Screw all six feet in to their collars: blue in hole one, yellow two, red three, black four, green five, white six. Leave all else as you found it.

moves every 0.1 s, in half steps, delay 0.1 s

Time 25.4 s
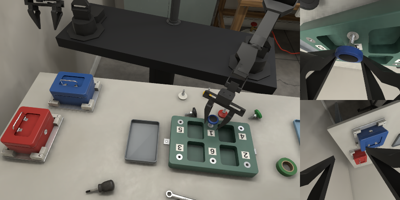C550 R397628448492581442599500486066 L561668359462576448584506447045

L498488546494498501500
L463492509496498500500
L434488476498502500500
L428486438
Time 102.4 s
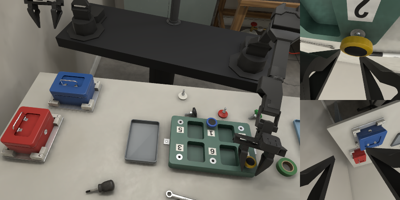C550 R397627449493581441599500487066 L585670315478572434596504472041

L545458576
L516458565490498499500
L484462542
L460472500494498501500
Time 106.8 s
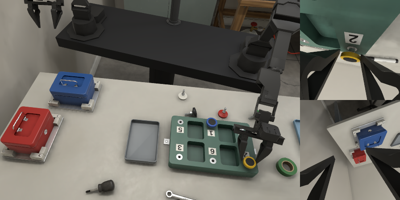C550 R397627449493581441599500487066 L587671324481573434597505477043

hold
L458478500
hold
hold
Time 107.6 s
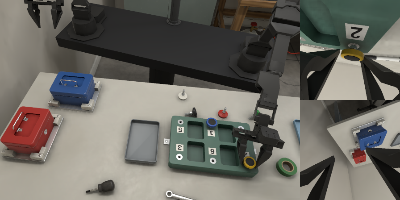C550 R397627449493581441599500487066 L586671322481572434597504476043

L520468458
L545458492492502505500
L558454525490498505500
L543452556
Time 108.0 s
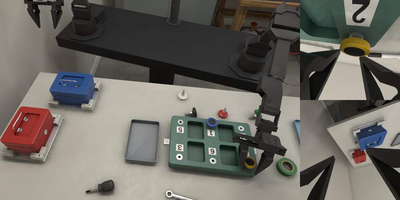C550 R397627449493581441599500487066 L586671316478572434596504472041

L538454569
L513466553492498499500
L483478530494496499500
L469480493
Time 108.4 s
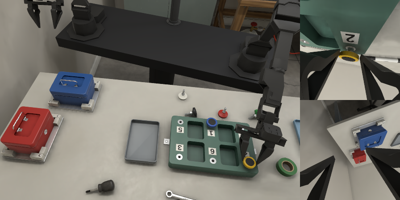C550 R397627449493581441599500487066 L588671326477572434596505473042

L463476463494500501500
L467474441
L466474433
L485470443
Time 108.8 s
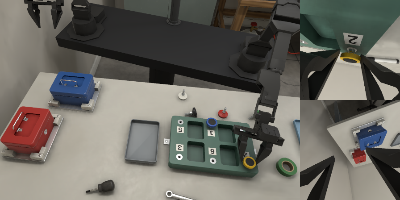C550 R397627449493581441599500487066 L587672324480573434597505476043

L507464461492504503500
L525458492490502503500
L536456519
L530456542490498505500
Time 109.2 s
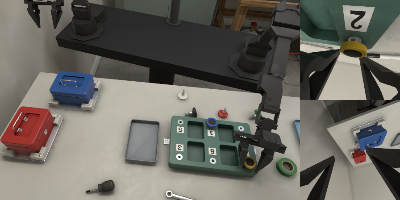C550 R397627449493581441599500487066 L586671318478572434596504473041

L527456552
L510454543
L490456527
L476466498494500501500
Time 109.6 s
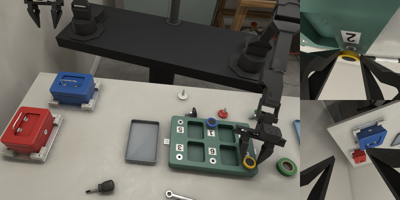C550 R397627449493581441599500487066 L588671325478572434596506473042

L467476473496502498500
L467478467
hold
hold
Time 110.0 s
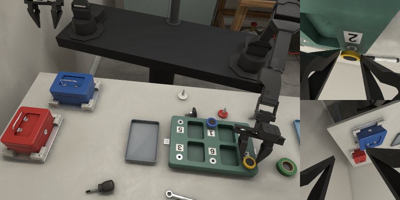C550 R397627449493581441599500487066 L587671324480572434597505475042

hold
L489482491494502503504
L499480486492502505494
L505480486
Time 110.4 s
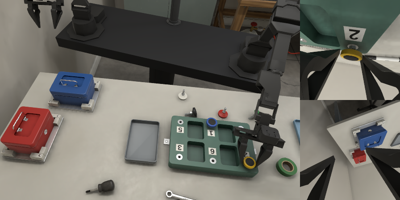C550 R397627449493581441599500487066 L586671323480572434597504475046

hold
hold
L499480490494502503496
L499482492496514502500
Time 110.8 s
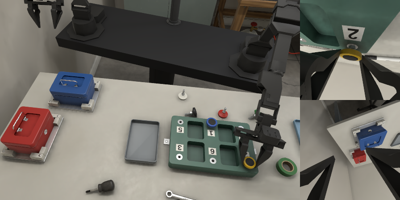C550 R397627449493581441599500487066 L587671323478572434596505474039

L497484494496530500500
L497484494496542500500
L497484494496548502507
L495482494496550504505
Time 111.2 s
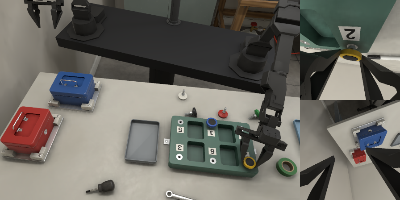C550 R397627449493581441599500487066 L586671323471572437592503461040

L495482494496548504526
L497482492496534504500
hold
L499480490496506504500
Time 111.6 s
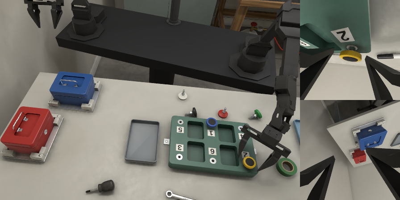C550 R397627449493581441599500487066 L586671323455572447579503439066

hold
hold
L499450492492502501500
L500422496488504499500
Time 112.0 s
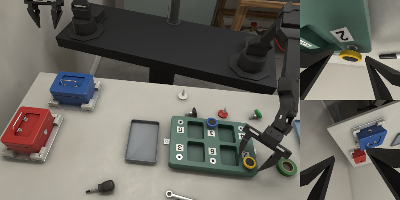C550 R397627449493581441599500487066 L586671323453572448577504436066

L497398508487512489500
L492378525484522479500
L485378554483536463500
L479398586485550449494
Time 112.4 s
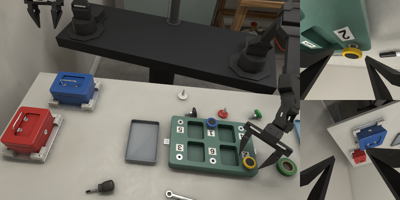C550 R397627449493581441599500487066 L586668326455574451574501433066

L476422611490558437500
L477446630494562430500
L478460636496564426500
L480468636496564426500
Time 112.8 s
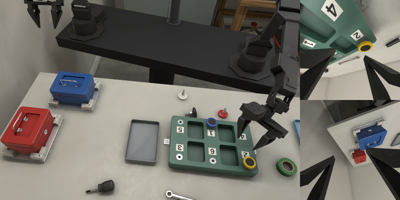C550 R397627449493581441599500487066 L583661340466586461549481415060

L484476634495564424500
L485480630493564424500
L487486624493564424500
L488492615491564424500
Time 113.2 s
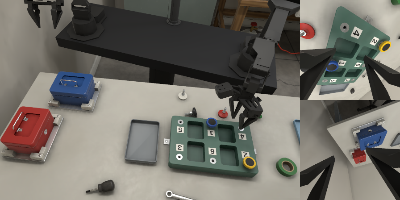C550 R397627449493581441599500487066 L580662360492595470507471405060

L491506605493564422500
L494518595493564420500
L497522581493560422500
L500526566491556424500
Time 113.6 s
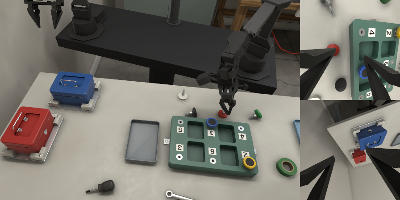C550 R397627449493581441599500487066 L579666377521592467463476410060

L504534546492546432500
L504536528493536446500
L507532509495524464500
L506526499
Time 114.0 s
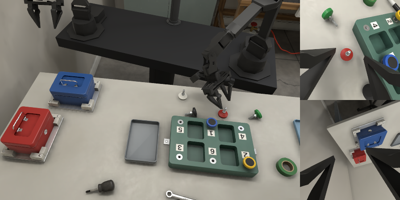C550 R397627449493581441599500487066 L579670386542579455435492424060

L506516497
hold
L500504498
hold
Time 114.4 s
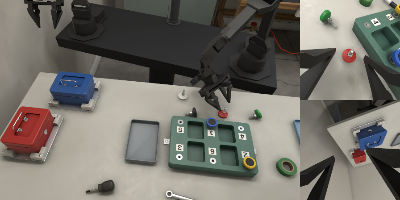C550 R397627449493581441599500487066 L580674386546575452431497428060

L500502498
L504504496
L509512493498500500500
L511528491
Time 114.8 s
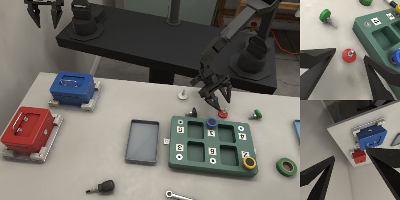C550 R397627449493581441599500487066 L580674386546575452431497428060

L513540487
L513546485
L513544485
L511534487
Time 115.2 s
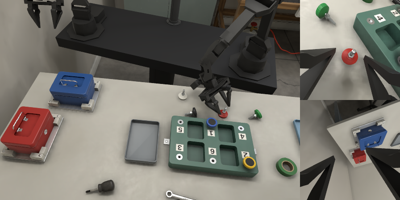C550 R397627449493581441599500487066 L581679384546574452431496428060

L509526491
hold
hold
hold
